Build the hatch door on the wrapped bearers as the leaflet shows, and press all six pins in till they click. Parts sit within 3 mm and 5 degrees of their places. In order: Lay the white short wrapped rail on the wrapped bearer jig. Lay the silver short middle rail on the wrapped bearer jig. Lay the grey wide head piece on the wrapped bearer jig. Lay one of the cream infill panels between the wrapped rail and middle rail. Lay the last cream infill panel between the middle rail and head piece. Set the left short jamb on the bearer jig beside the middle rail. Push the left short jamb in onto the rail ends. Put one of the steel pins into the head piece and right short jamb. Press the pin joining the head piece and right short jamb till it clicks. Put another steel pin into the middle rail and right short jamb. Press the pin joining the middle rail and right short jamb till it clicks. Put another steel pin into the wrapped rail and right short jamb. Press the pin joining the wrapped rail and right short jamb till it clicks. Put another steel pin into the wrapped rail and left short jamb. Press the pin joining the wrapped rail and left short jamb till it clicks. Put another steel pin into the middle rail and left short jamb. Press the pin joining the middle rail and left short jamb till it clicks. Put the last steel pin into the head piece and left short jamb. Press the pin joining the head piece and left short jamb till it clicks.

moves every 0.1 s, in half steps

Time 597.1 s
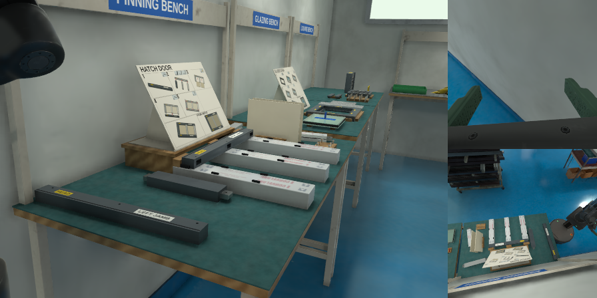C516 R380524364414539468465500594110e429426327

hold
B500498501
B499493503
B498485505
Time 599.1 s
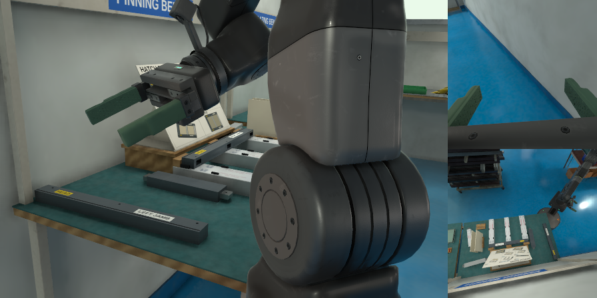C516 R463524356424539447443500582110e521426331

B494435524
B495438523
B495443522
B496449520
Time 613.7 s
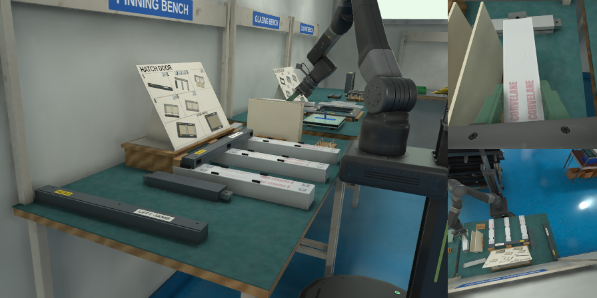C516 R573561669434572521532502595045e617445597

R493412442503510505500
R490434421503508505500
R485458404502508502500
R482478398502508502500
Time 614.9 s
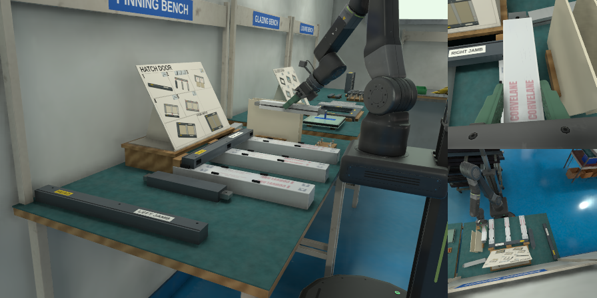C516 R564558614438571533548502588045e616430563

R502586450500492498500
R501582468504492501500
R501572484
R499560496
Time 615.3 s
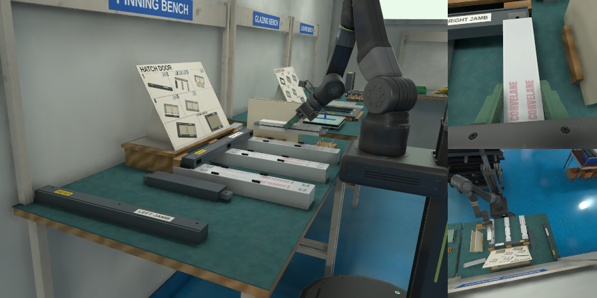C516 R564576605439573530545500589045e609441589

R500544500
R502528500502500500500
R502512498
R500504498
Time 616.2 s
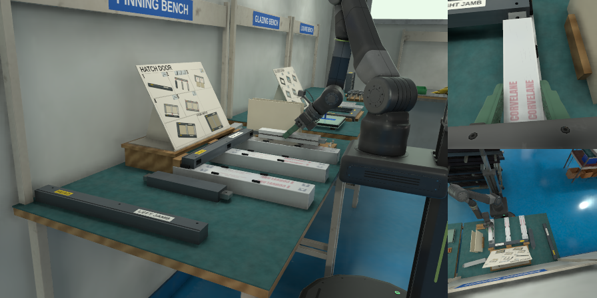C516 R564585605438572531544500590045e606450601

R498512500
R498518500
R494516501
R488508502
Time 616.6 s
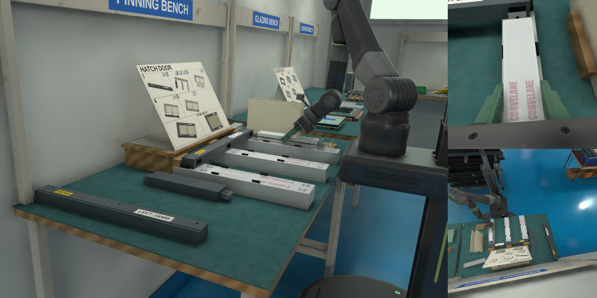C516 R563589605438572531544500590045e604454606

R485502506
R483500507
R480500509500500500500
R478500509
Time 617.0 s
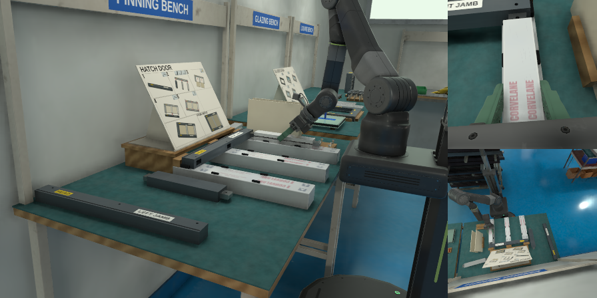C516 R559589607438572531545500590045e602454604

R478500509
R478500509
R481500507
R487500506
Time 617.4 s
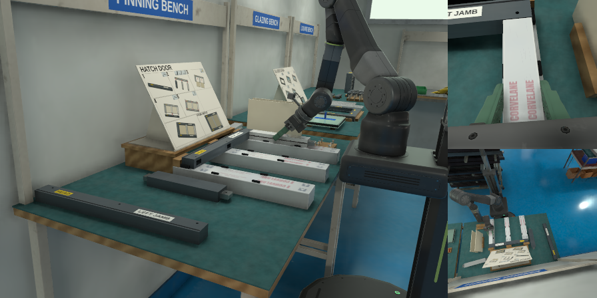C516 R555589609438572531545500589045e599453602

R493500503
hold
hold
R496500501500500500525
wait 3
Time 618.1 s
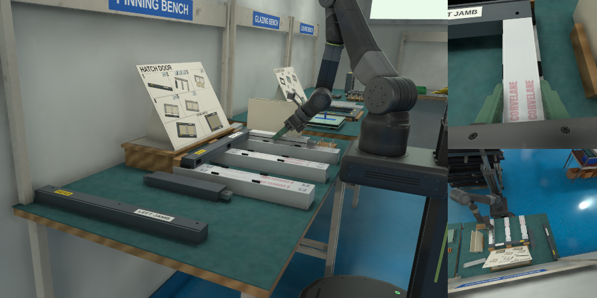C516 R555589609438572531545500590045e599453602

hold
hold
R503496496
R505486495
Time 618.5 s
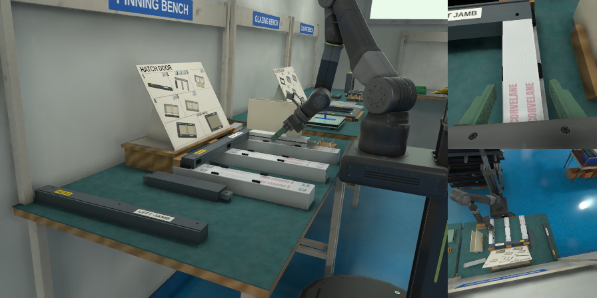C516 R555589609438572531545500590070e598453602

R509474493
R516456488
R517444481500500500509
R509446467
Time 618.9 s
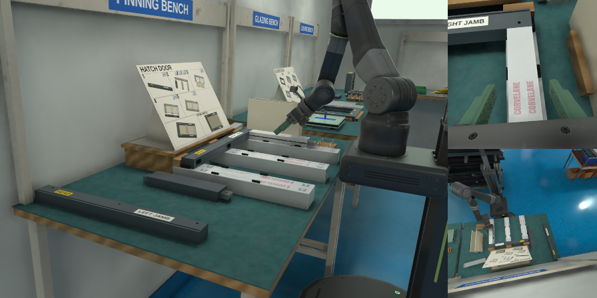C516 R557582608438572531545500590070e604444591

R497458455
R481474440
R471486430
R465494426
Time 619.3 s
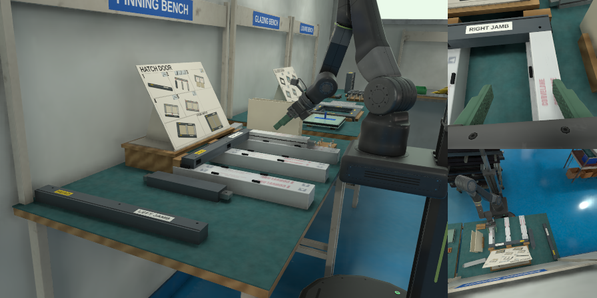C516 R554574595438573531545500589079e603438579

R468498434
R477500452
R488500472
R496500487
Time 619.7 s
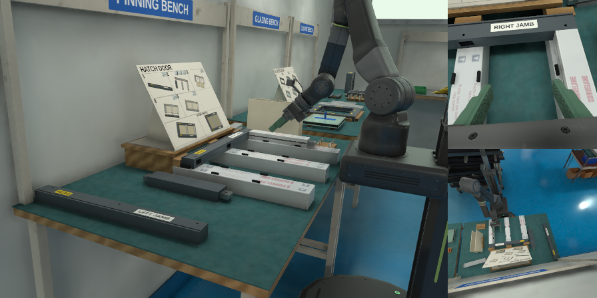C516 R549574585439573531545500589079e596439576

hold
hold
hold
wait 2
R500502500
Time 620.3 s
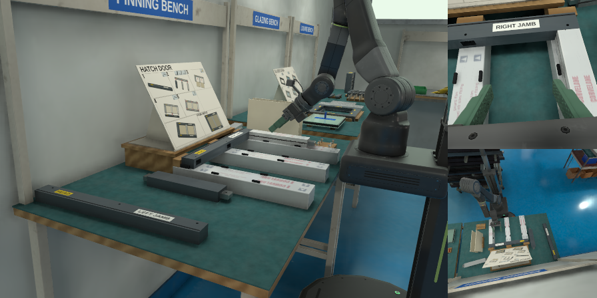C516 R549574584438572531544500590079e596439576

hold
hold
hold
B500498500
B498488499
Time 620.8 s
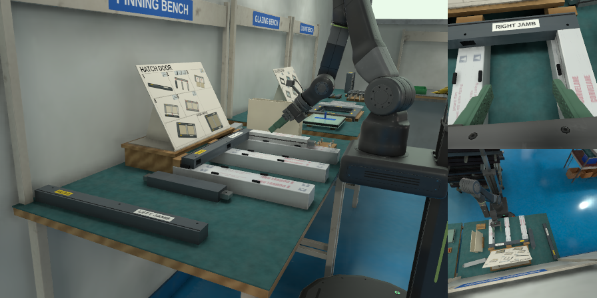C516 R549574584438572531545500590079e596439576

B494473497
B491459495
B490452494
B491454494
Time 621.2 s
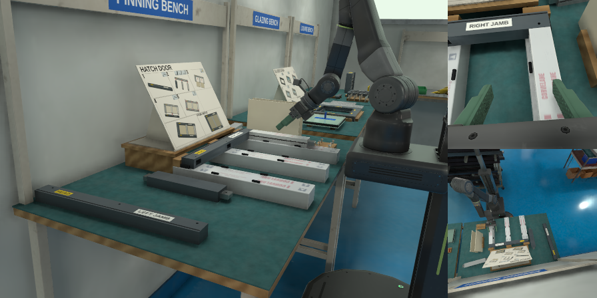C516 R559574598439572532546500589079e606439590

B493464495
B496480497
hold
hold
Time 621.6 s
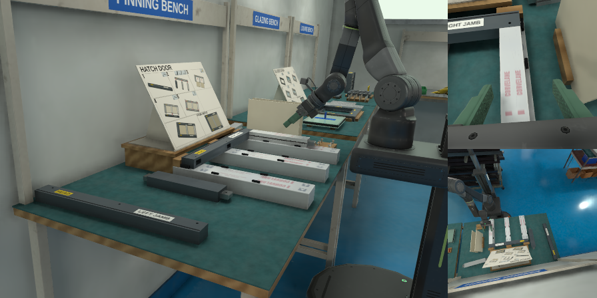C516 R566574608439572532546500589079e612439598

hold
hold
hold
hold
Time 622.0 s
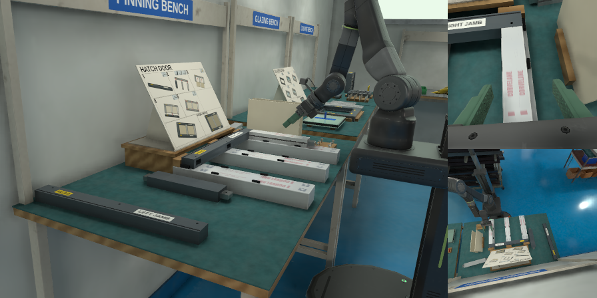C516 R566574607439572532547500589079e612439598

hold
R480480523498508500500
R460458548496518501500
R448444558496524501500
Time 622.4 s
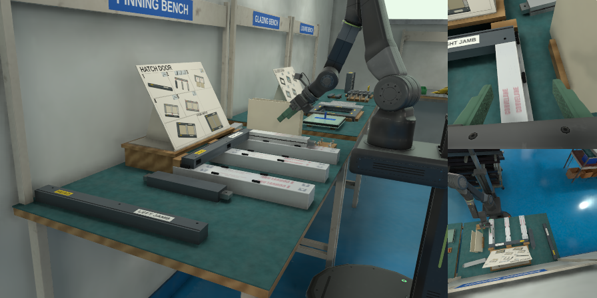C516 R561570613441573535552502585079e616436592

R445442562496528499500
R443444566494530497500
R442446570494530497500
R442448574494530497500
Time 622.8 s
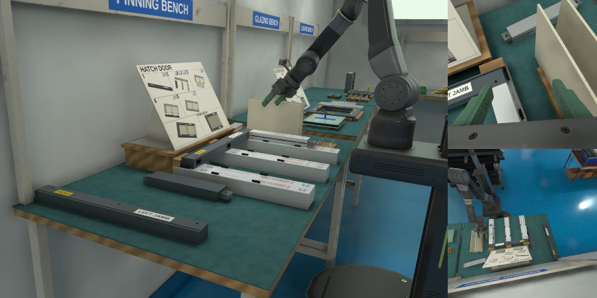C516 R549558627450575544569504572079e619432583

R445454576494532497500
R450466585495534495500
R455478590495534495500
R458490595497532495500
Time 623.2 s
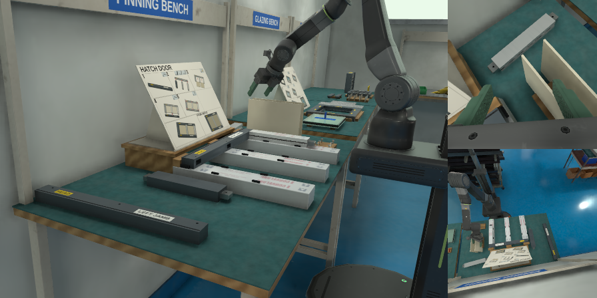C516 R536551647466579551586504550079e614435587

R462496597499532496500
R464502598499534496500
R465508594501534494500
R464520587503536494500
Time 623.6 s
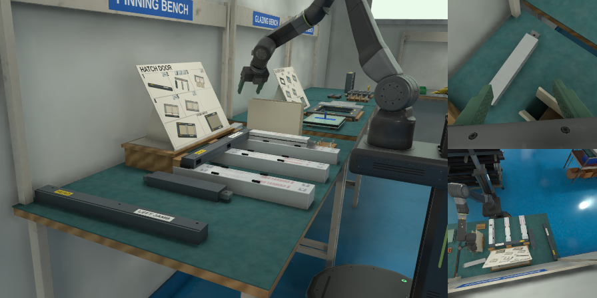C516 R528552668483581557596501527079e602443597

R463534581503536494500
R462550571505536497500
R464562561505536497500
R468574549506536499500
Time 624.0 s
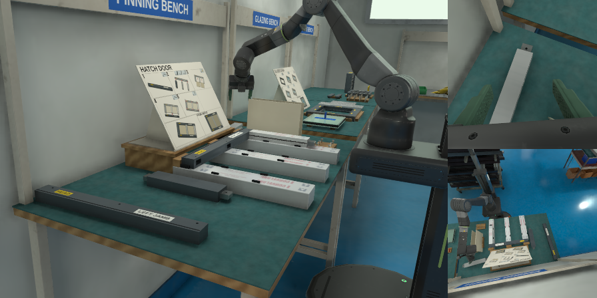C516 R520564684502580560600498500079e587459609

R473584542506536499500
R478590533506536499500
R482592525508534501500
R487584518508530501500
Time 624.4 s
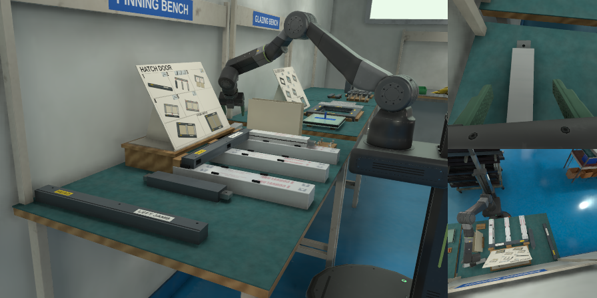C516 R516581690516577561597498476079e573480617

R492568513506524501500
R495538505504512501500
hold
hold
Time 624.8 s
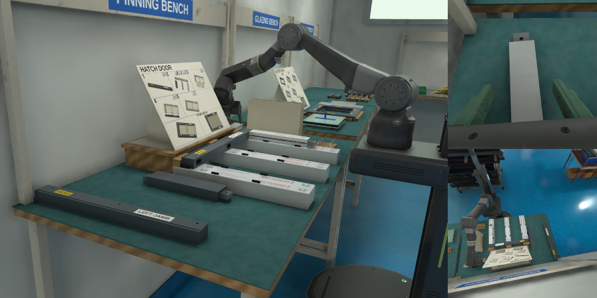C516 R514591692523576561594499466079e568491619

hold
R504504503
R505510509
R509520518
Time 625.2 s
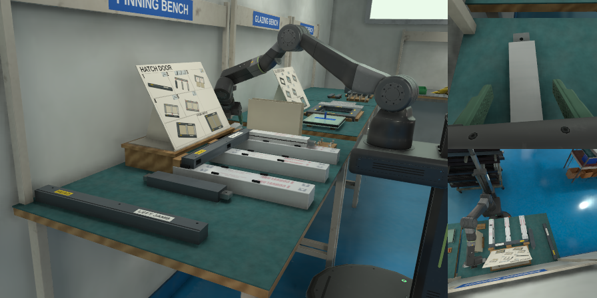C516 R515592693523576561594499466079e568492620

R513528522502502502500
R514534525
R514532525
R511522518
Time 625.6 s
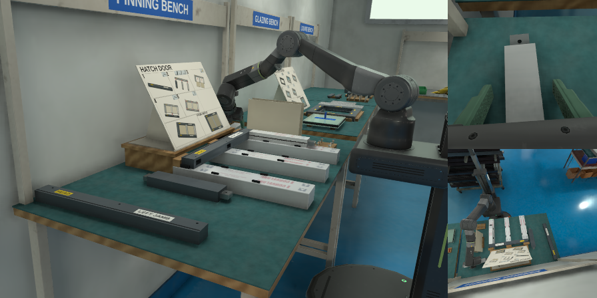C516 R517600699523575562594500465079e568497624

R506514511
R503504505
hold
hold
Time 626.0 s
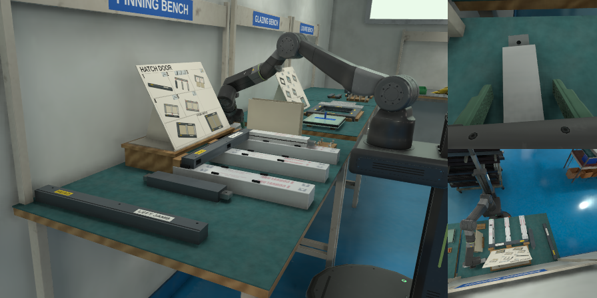C516 R518601700523575562594500465079e568499625

R500498498500500500460
R500498498500500500460
R500498498500500500460
R500498498500500500460
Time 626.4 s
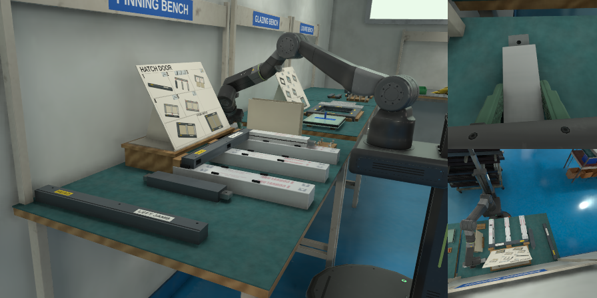C516 R518601700523575561594500465045e568499625

R500498498500500500460
R500498498500500500490
R502498498500500500490
R502498498500500500490
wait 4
R500498498
R500496498
R500482498
R500464498
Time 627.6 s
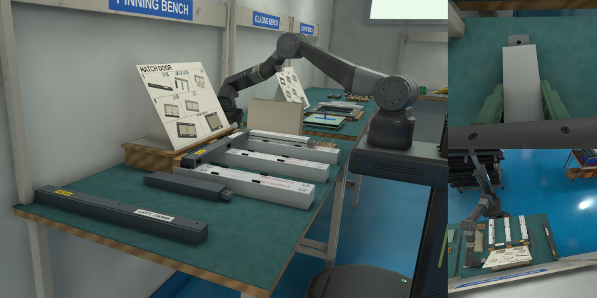C516 R518600700523575562594500465045e568498625

R500440498
R503420496
R503404494500498500500
R502396488500494500500
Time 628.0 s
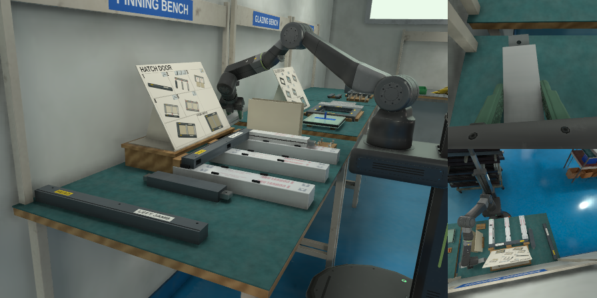C516 R518584700522575562594500466045e572488622

R502394472499486496500
R505400454499476494500
R504408440499470494500
R501414429501468496500
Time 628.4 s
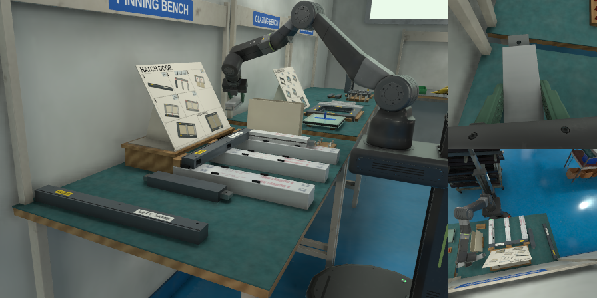C516 R519563691515575565598497482045e579469613

R497428416500468498500
R497442408500470500500
R498460398498468502500
R503474393498468502500
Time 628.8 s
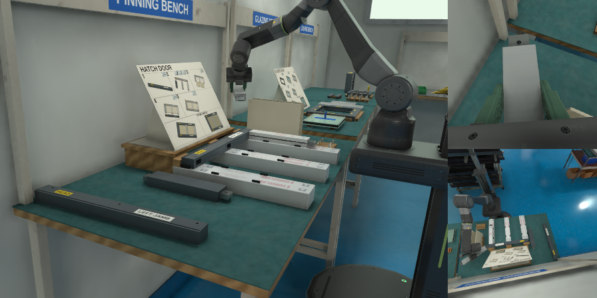C516 R518551675501574567600496502045e588452599

R509490392498468500500
R514502391498468498500
R517514391498468498500
R519518394498468500500
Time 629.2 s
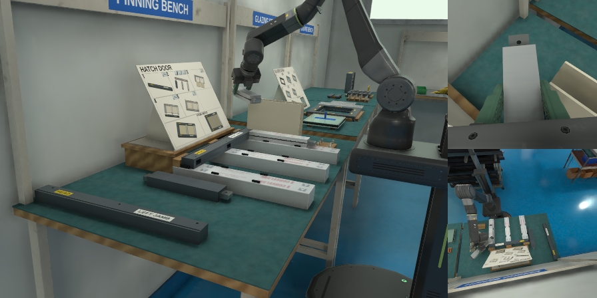C516 R520550652485575565596496527045e595443587

R521522394498468500500
R521524394500468498500
R517528393500468498500
R515530393498468498500
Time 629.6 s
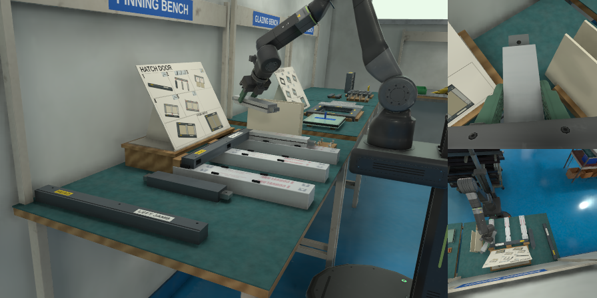C516 R524555629470574560587495549045e599438578

R515530393498468500500
R511530392498470500500
R510532390498470500500
R509534392496472501500
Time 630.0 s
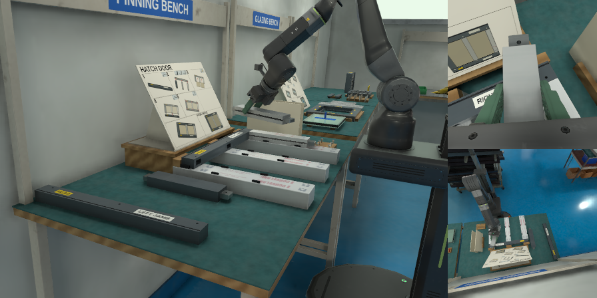C516 R526563603456575550571495570045e599437569

R509534392496472501500
R507534392496474501500
R507534392496476501500
R507532394496476501500
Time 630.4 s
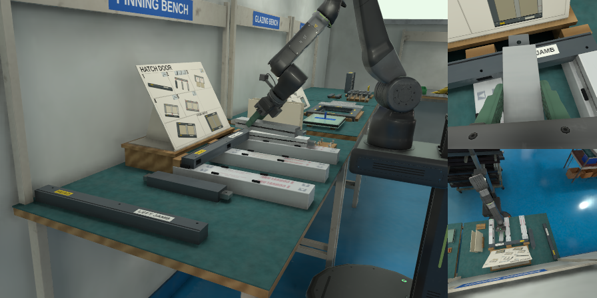C516 R527571579446575538556498583045e595439559

R507536404498478502500
R507538420498482502500
R504544452498488500500
R503546482
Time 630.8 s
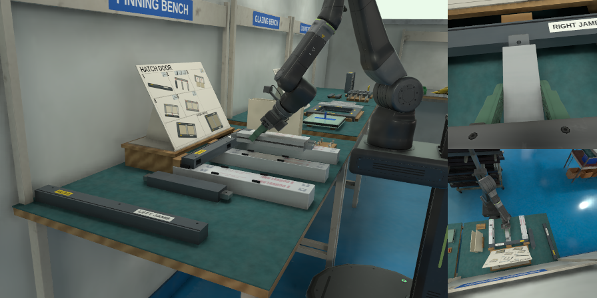C516 R528580562441575530545500589045e587444548

R502538498
R502524500
hold
hold
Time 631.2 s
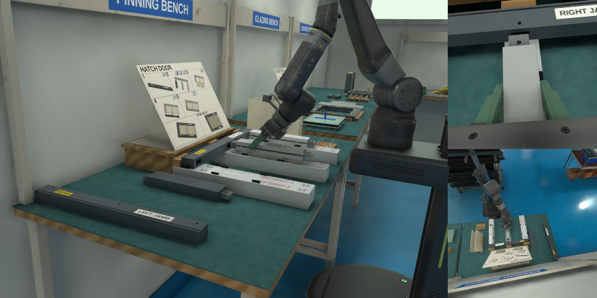C516 R528586562441576529544500590045e581449545

R504498503
hold
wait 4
R504498503
hold
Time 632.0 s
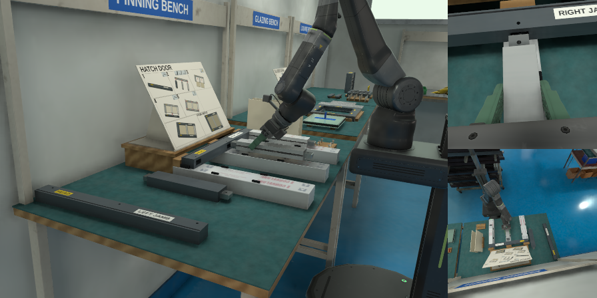C516 R528586562441576529544500590045e581449545

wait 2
R502500500
R502506500
R502514502
R499516504
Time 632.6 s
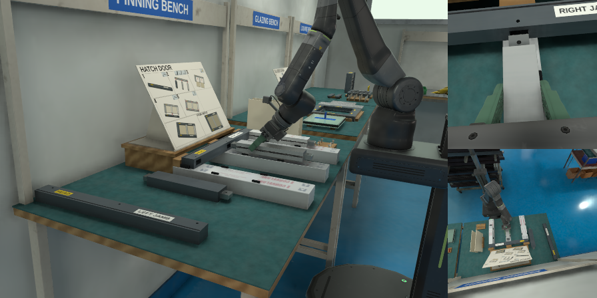C516 R528587562441576529544500590045e580450544

R495512505
R493506507
R489500508
R486500510
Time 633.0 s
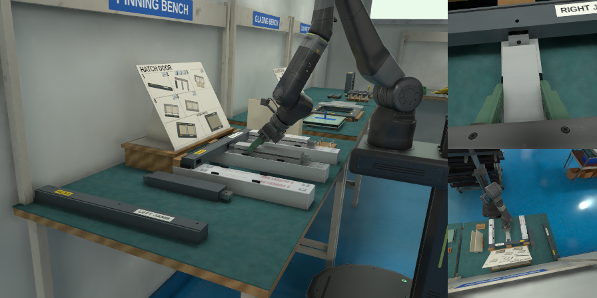C516 R526589563441575529544500590045e577452545

R482500511
R482500511
R480500513
R480500511
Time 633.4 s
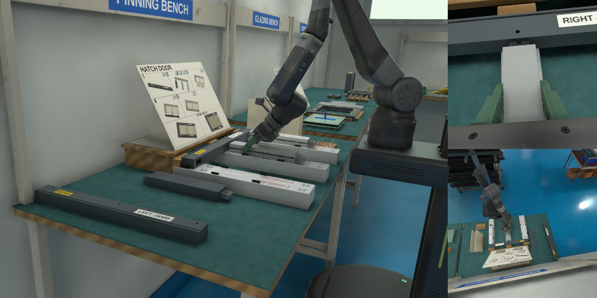C516 R522589566441575529544500590045e576452548

R487500508
R493500505
R497500504
hold
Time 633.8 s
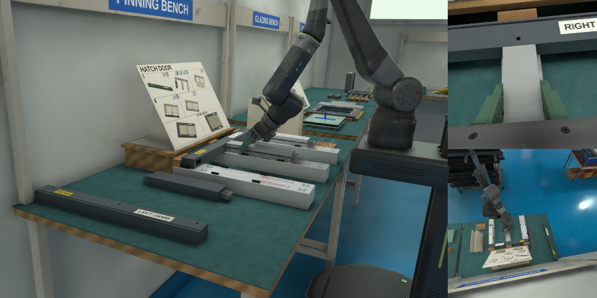C516 R520589567441576529544500590045e576453549

hold
R497500504500500500525
hold
hold
hold
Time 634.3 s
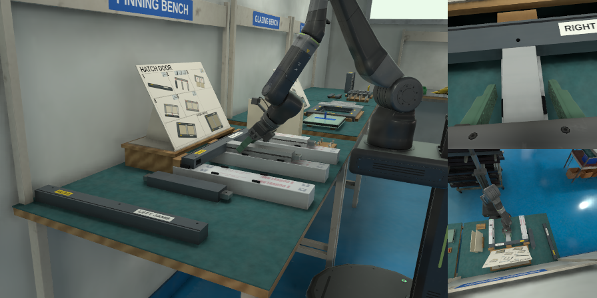C516 R519589567441576529544500590070e576453549

hold
R504498499
R506492499
R509480497
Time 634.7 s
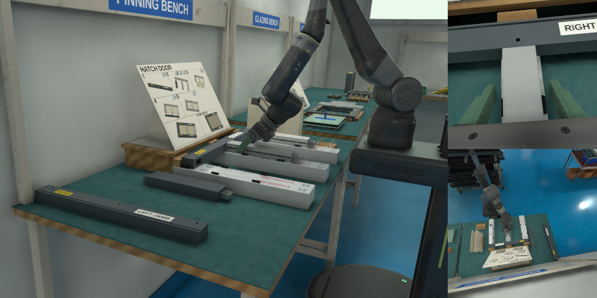C516 R519589567441576529544500590070e576452549

R515462494
R522442491
R517432482500500500522
R503436468500500502500
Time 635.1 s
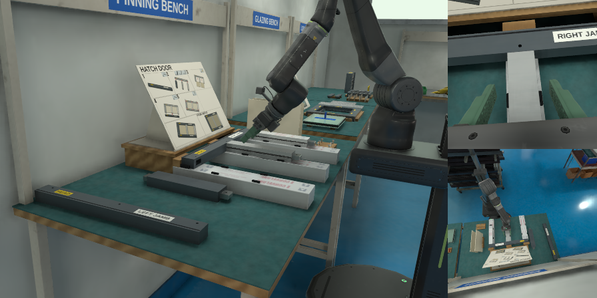C516 R522578564441575529545500590070e587444551

R482458450
R462488431502500502500
R448508419502500502500
R445514414501500504500
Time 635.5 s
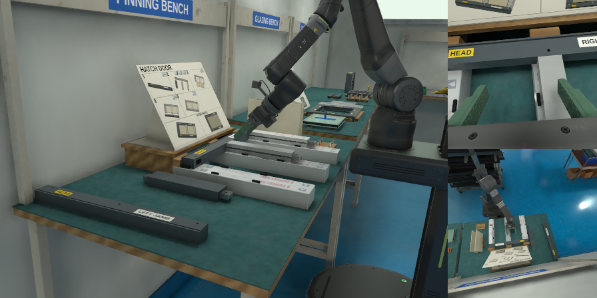C516 R517573553440574530545500589092e588444545

R447514416
R448514419501500504500
R446516418501498504500
R447516416
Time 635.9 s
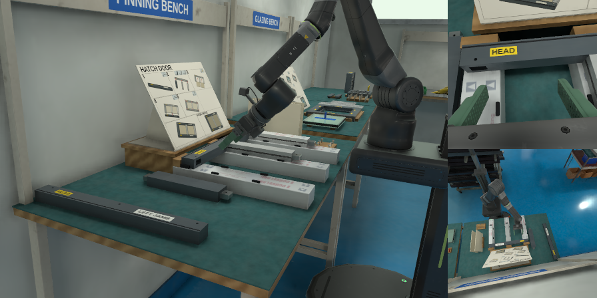C516 R503577532438572531545500589092e580452535

R448516419499500504500
R448516419501500504500
R447518416501498504500
R446518418501498504500
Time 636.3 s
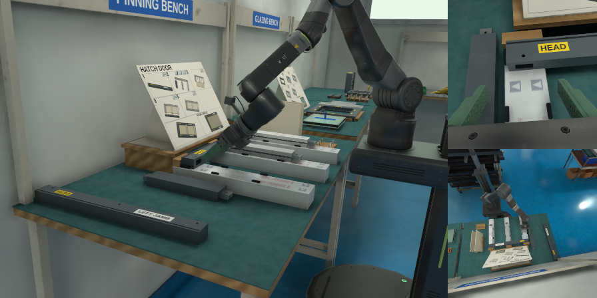C516 R493581516437571532545500589092e573462524

R448520421501500504500
R450524419501500504500
R460528435
R476534462
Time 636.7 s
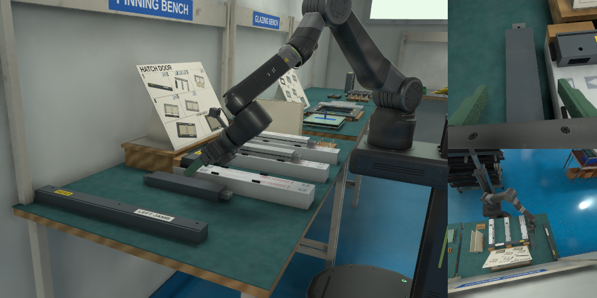C516 R480587498435569533545499589092e567474515

R490528484500498502500
hold
hold
hold
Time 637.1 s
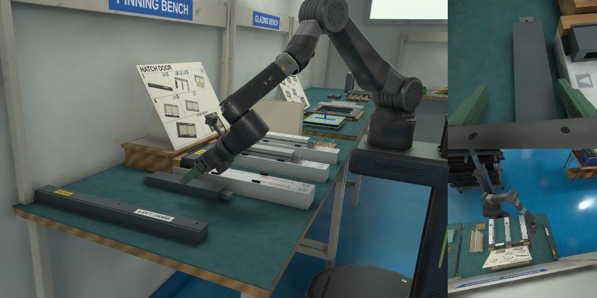C516 R479591495435568533544500590092e566478513

hold
R497504504
R493510507
R484520512
